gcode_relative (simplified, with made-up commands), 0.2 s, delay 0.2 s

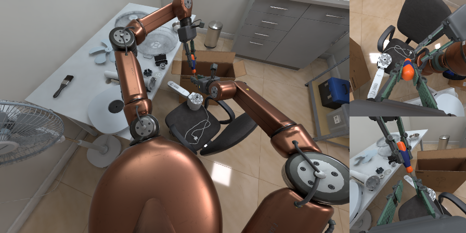R 480 464 979, 11 82 -56, 99 -13 0, 34. L 500 558 1014, 4 -53 -85, -88 -43 23, 27. Camera 146 57 1518, 18 39 -90, 90 -43 0

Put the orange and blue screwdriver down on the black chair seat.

T2 G91 G1 X-1.5 Y0.5 Z0.1 A-0.6 B0.1 C-2.8 S0.0
